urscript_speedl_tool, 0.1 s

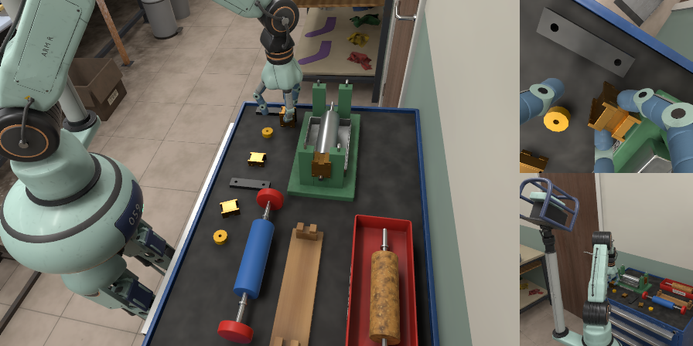R -5 571 726, 0 100 0, 97 0 -24, 46, tips 0 -50 147, 20 8 148, -19 8 148. Base. Camera 1572, -9 74 67, 99 12 0

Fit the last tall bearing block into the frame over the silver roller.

speedl(in_tool([0.000, -0.001, -0.051, 0.00, 0.00, 0.00]), a=5)
rq_move(200)
set_thumb([0.000, 0.000, 0.000])
set_index([0.000, 0.000, 0.000])
set_middle([0.000, 0.000, 0.000])
set_base([0.000, 0.000, 0.00])
